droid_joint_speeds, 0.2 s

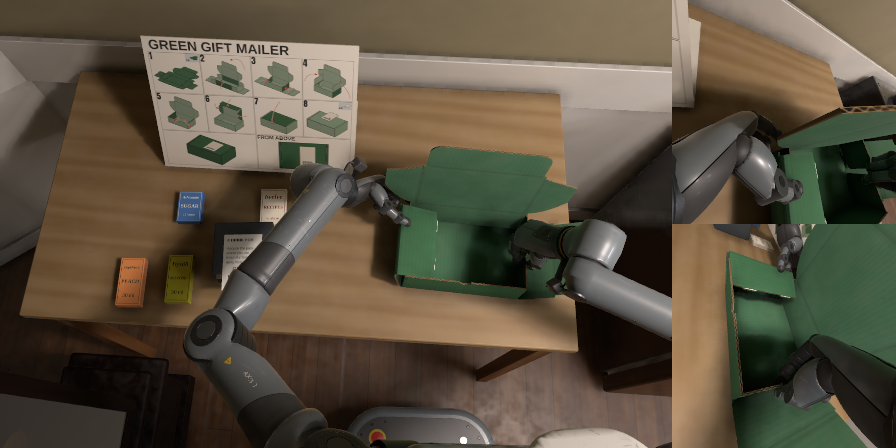R joints 33 66 -54 125 55 -60 23, 478 -146 56, -17 -12 -98, 73 65 -21, 0, tips 16 40 123, 24 51 123, 6 45 64, -14 43 56. L joints 41 49 -47 83 107 -57 44, 577 90 67, -49 -79 -36, -78 20 60, 32, tips 18 -11 123, 26 -76 126, 6 -44 72, -13 -40 64. Torso joints 660. Base. Camera 124 204 1213, 35 2 -94, 3 -100 -2

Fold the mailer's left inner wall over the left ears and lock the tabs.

[0.17, -0.10, 0.01, -0.23, 0.51, -0.16, -0.23, 1.00, 0.000, 0.000, 0.000, 0.000, 0.000, 0.000, 0.000, 0.000, 0.000, 0.000, 0.000, 0.000, 0.00, 0.00, 0.00, 0.00, 0.00, 0.00, 0.00, 0.70, 0.000, 0.000, 0.000, 0.000, 0.000, 0.000, 0.000, 0.000, 0.006, 0.000, 0.000, 0.000, 0.000, 0.000, 0.000, 0.00]
